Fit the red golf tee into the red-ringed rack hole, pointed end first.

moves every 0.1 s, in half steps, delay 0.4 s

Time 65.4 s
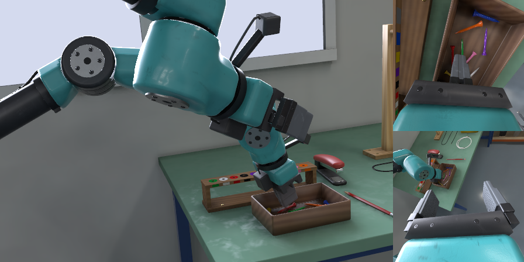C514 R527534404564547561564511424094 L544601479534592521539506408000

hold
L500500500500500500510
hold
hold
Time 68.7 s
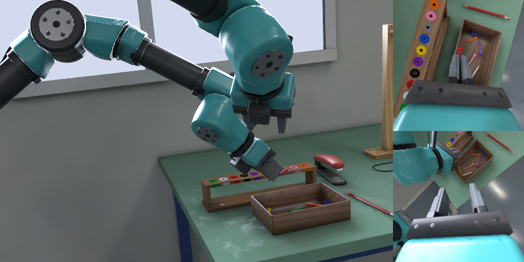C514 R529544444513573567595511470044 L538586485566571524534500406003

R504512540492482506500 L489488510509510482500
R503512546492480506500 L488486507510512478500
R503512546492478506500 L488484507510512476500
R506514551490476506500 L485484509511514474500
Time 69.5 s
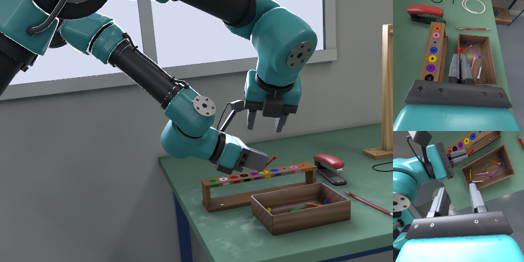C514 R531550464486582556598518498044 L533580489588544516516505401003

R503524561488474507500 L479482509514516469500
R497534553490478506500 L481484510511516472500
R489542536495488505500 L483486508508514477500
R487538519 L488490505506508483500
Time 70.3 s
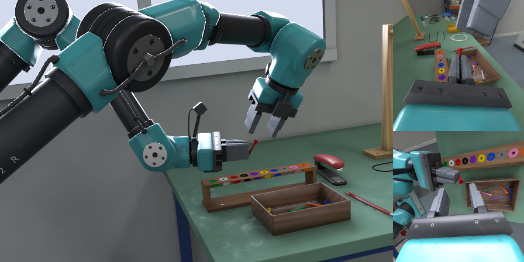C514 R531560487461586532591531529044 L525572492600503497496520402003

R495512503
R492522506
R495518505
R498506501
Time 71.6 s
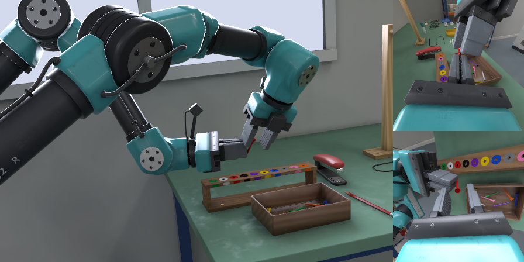C514 R528567489460586531590531529032 L524572493600500495495522403003

hold
L500500500500500500523
hold
hold
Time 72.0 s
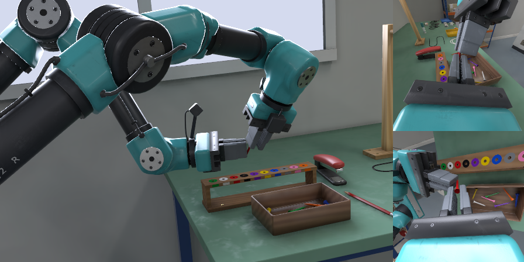C514 R528567489461586531591531529010 L524572492600500495495522403003

hold
hold
hold
R499498504497500495500 L486502505
R497496512493500488500 L459502514
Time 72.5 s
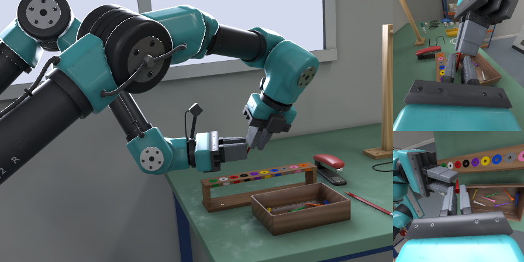C514 R528567489461586531591531529010 L524572493600500495495522403021

R491502520487500478500 L440498532
R485514527484500473500 L434492549
R479520532483500471500 L433488559
R479522534481500468500 L433486561
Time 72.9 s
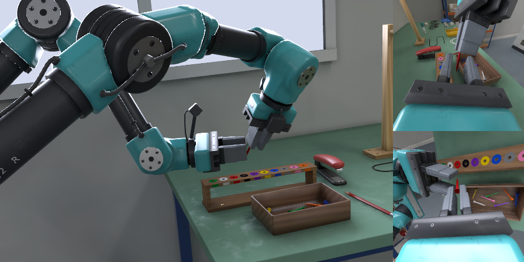C514 R528567489462587531591530529010 L523572493600500495495522403026

R482518530483500471500 L441488553
R483516527486500476500 L449490545
R490510516490500483500 L468494529
R496504507 L486496513
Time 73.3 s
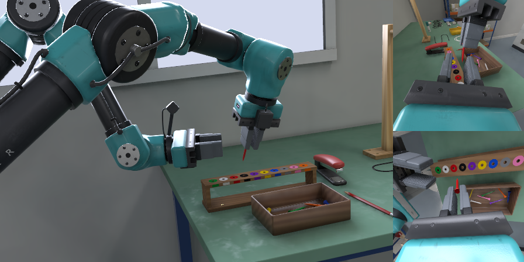C514 R525569495478595521595516527010 L509571502600500495495522403026

hold
hold
hold
R486510498499500496500
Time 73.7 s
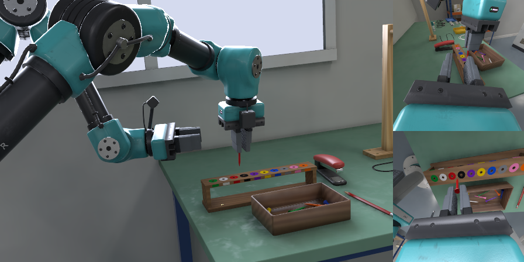C514 R522573500496599510597501526010 L498568512600500495495522402026

R474520495496500491500
R478522496
R488522497499500496500
R495522497
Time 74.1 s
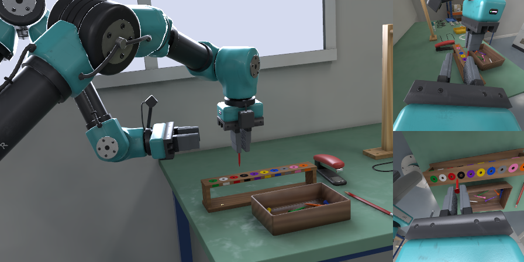C514 R522573500497599510597500526010 L498568512600500495495522402026

R497522497
R500526498
R500530500
R500536500
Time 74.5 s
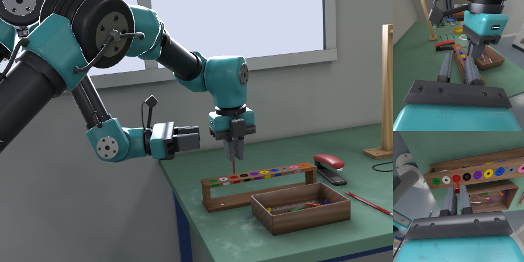C514 R517578500502600508597496526010 L498568512600500495495522402026

R500538500
R500530500
R500522500
R500512500
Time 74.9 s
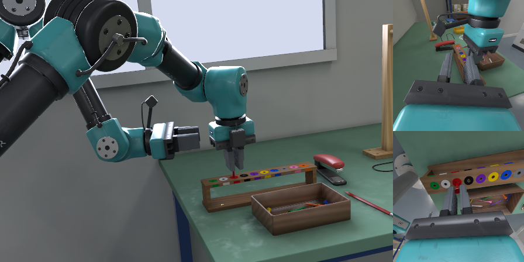C514 R517584499502600508597496526010 L498568512600500495495522402026

hold
hold
R500506500500500500510
R500506500500500500507
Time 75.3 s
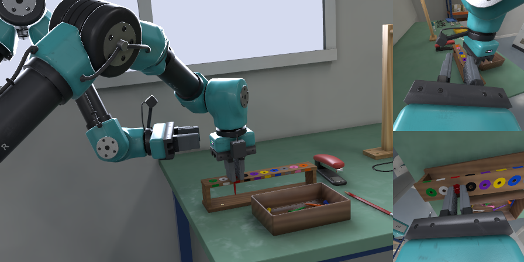C514 R517589499502600508597496526010 L498568512600500495495522402026

hold
hold
R498500500496500501500
R500488500486500505500
R494482499486500505500
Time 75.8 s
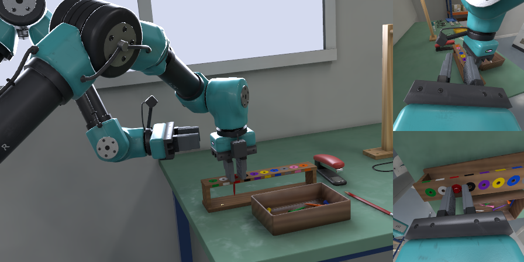C514 R518589499502600508596496526017 L498568512600500495495522402026

R481490495493500502500
R477502494 L500500500
R488512497
R498512500
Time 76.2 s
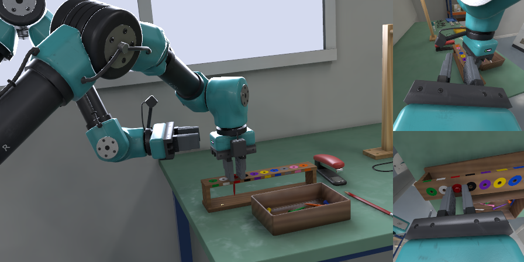C514 R517589499501600503597498526017 L498568512600500495495522402026

hold
R500496500
R500472500
R501442502
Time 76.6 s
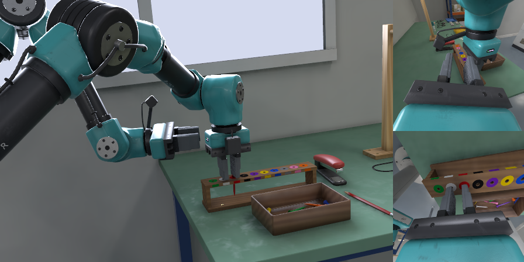C514 R514588498500600500597500526016 L498568512600500495495522402026

R501426502
R500426500
R500432500
R500452500
